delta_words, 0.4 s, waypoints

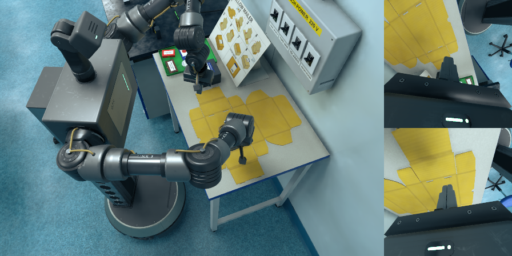R 116 1116 566, -8 97 22, -94 0 -33, 0. L -21 957 756, 0 100 4, -95 -1 30, 0. Base. Camera 2121, -5 86 51, 100 5 0

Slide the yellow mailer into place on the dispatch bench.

R right 8 down 9 away 2 tipaway 0 L right 21 down 21 away 10 tipaway 1 ccw 42 B500500500
